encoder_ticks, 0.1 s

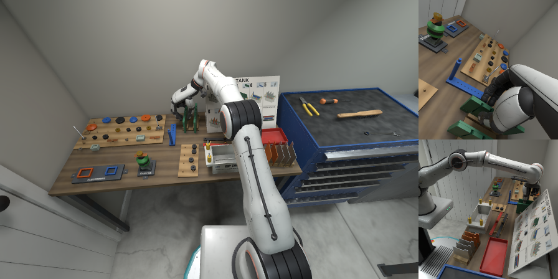R joints -14 54 49 14 85 -111, 737 303 97, -1 0 -100, 1 100 0, 23, tips 21 44 177, 34 89 178, 9 89 178, -14 57 94, -31 56 84. Torso joints 496. Base. Camera 21 158 710, 66 0 -75, 1 -100 0
1894,2663,2603,2202,3018,782,23,21,44,177,34,89,178,9,89,178,-14,57,94,-31,56,84,496,0,0,2048

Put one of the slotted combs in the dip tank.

1894,2662,2604,2202,3017,782,17,21,49,176,34,86,178,9,84,177,-14,57,94,-30,56,84,496,0,0,2048
